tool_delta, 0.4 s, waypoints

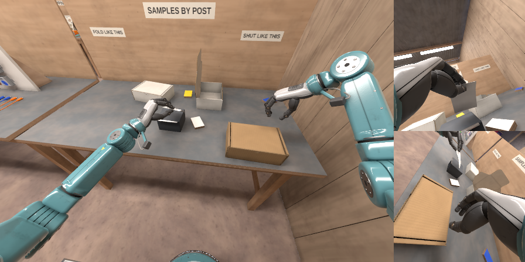R 312 321 411, 4 100 6, -84 0 54, 29, tips 15 25 125, 21 69 125, 4 68 126. L -111 328 461, 69 38 62, -8 89 -45, 0, tips 15 -41 123, 21 -52 125, 5 -54 125. Base. Head 8 45. Camera 1274, 0 71 71, 100 0 0

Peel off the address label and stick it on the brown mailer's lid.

R500500500500500500501t500500500i500500500m500500500 L588501539501498499501t500495499i500504498m500502498 B500500500
